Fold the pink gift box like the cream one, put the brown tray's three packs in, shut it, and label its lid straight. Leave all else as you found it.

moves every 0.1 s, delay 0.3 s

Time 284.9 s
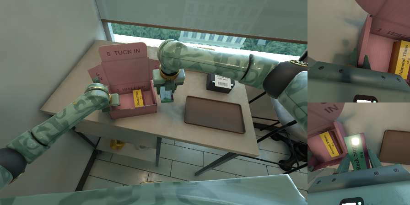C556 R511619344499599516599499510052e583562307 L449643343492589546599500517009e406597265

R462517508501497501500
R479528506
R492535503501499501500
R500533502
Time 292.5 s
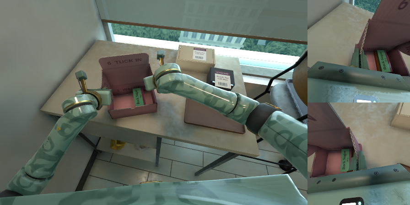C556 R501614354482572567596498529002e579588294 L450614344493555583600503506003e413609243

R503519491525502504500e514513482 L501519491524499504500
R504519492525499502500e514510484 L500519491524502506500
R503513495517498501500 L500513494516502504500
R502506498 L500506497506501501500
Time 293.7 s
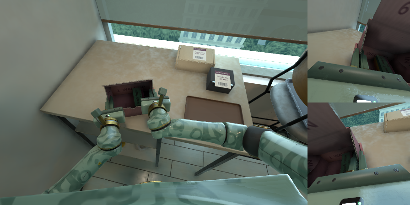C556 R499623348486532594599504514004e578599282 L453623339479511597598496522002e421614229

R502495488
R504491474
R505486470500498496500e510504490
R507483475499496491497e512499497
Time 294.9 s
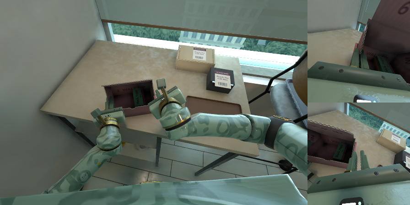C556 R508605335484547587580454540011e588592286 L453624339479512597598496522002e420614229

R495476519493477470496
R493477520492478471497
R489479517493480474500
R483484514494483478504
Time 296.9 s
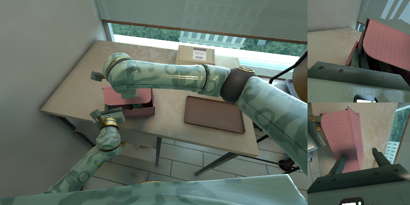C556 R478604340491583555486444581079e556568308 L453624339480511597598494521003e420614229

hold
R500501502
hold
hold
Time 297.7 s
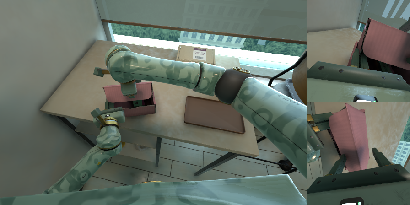C556 R478610343493590544484456588080e553568307 L453624339479513597598496522002e421614229

R499505501485502498500
R499504500487502499500 L502499499501501500511
R499502500492501500500
hold
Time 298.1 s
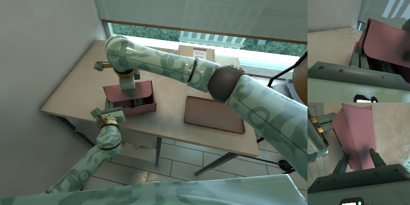C556 R477612343497597523485477596064e548566307 L453624339478513597597496522002e421614229

R500500500500500500500 L500500499
R500500500500500500497 L500500497
R500500500500500500496 L503498484
R500501500501500500509 L506496470
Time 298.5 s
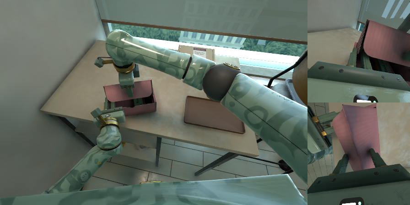C556 R477613343498599513486487598064e544564307 L453624339479512597598496522013e421614229

R500502500502500500500 L506494465e496498474
R500503499504501501497 L502494468e493496477
R501506498509501501505 L494494477
R501510497513500502492 L487494485
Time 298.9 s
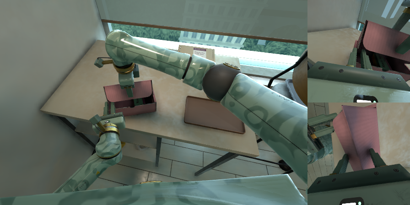C556 R477613343498599513486487598064e544564307 L455623331479513597598496521013e420614224

R501512496516500502500 L482494490
R501512495516500502500 L480494492
R501511496514500502500 L479494493
R501510497512500502500 L480494493
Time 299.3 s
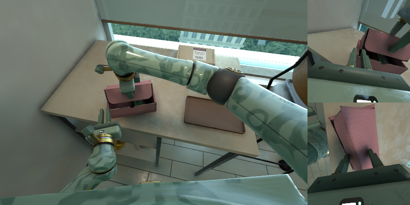C556 R477616342496596528487472595056e548568307 L451620322479512597598496521013e416611215

R501509498512500502500 L481494495499500500500
R501509498511500501500 L483495498497502499503e479489499
R501508498509500501500 L489497507491506498500e475488510
R501508498506500501500 L495499517486509496494e473488522
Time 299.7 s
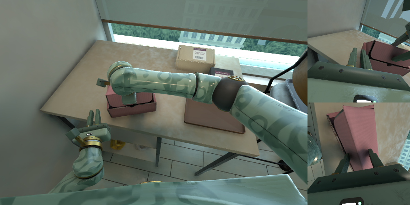C556 R477620340493588547488453587056e553573305 L443618319480513597598496521013e408607211

R501507498504500500497 L500499522483511495500e472486531
R501506498501500500509 L502500522481513494500
R500504497493500499500 L502499521480513494500
R500502496484500498500 L502499521480513494500
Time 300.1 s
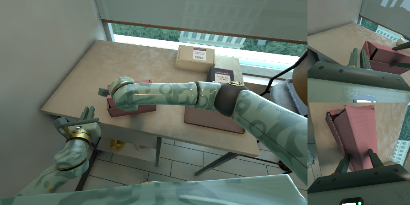C556 R477623339492582557489442581056e555577303 L439617323490528596599494512010e398602215

R500500496480500497500 L502500521480513494500
R500499495480500497512 L502500520480513493497
R501501493483500498500 L501499519480513493500
R501502492487500499512 L501498519480513494500
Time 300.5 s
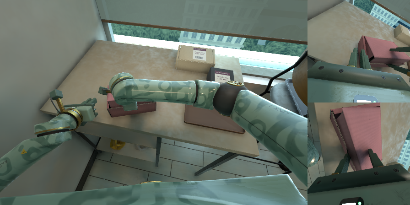C556 R478625338494589545488454588056e554576303 L439616332510553584599487496010e386594231

R502505491490500499500 L501497518480513494500
R501507492491500499500 L501497518480513494495
R501510493493500499500 L501496518480514494500
R501512495495500499500 L502496518480513493500
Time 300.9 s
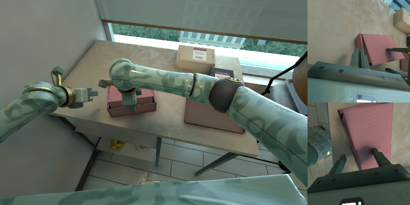C556 R478625335497597524487476596080e551574304 L440616341529573562596476483005e380582248

R501514497 L502495517480513493500
R501513498498501500500 L502495515481512494500
R501508499 L502496509489508497500
L501498503496503499500
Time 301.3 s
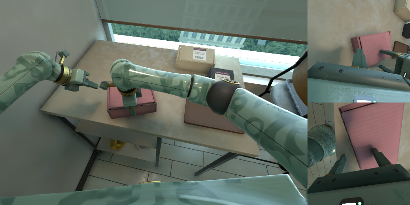C556 R478629333498599516486484598080e549575303 L439615349545583531589461475000e384576264

hold
R501504499498500499500
hold
hold
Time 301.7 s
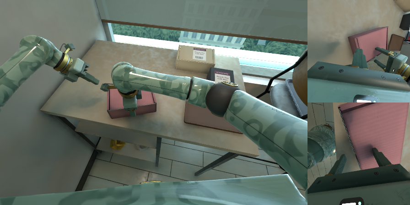C556 R478631333498599516487484598080e549576303 L440614353551585515584454472000e391572276

hold
hold
hold
L500501501
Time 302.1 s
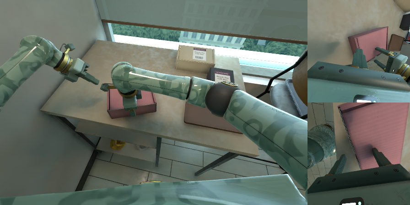C556 R478631333498599515487484598080e549576303 L440614353551585515584454472000e391572276

hold
hold
hold
R503487499
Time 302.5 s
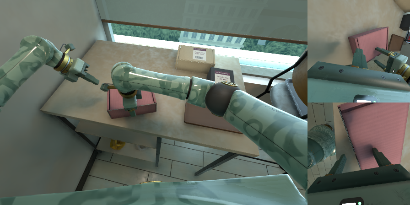C556 R478631333498599515487484598080e549576303 L440614353551585515584454472000e391573276

R507472499500501499495
R522469502506503499500
R539477502511505497495
R555486503516508496500 L501499499
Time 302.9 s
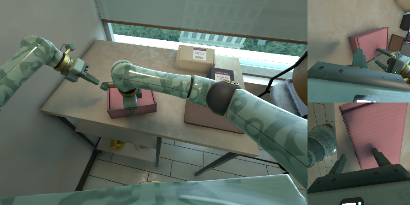C556 R479628332498599515487485598078e549575303 L440614353551585515584454472000e391573275

R564490504519509495494
R567492504520510495500
R566492504520510495494e551498491
R566493505519509495500
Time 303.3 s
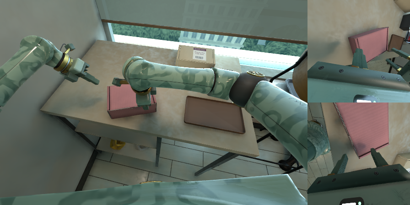C556 R497619334504594533494467594064e564571307 L440614353551585515584454472000e391573275

R565495506519509495495
R563498508519509495500
R560501509518509496496
R559504510517509496500
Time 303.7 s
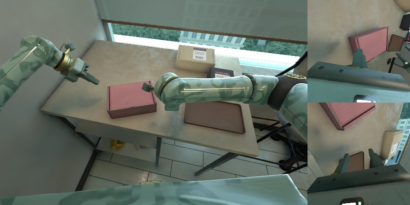C556 R525616336516581557503442581053e586570303 L440614353551585515584454472000e391573276

R557505511516508496495e532496479
R556507511516508496500e529494480
R555507512516508496496e525495480
R553507511515508496500e521497481
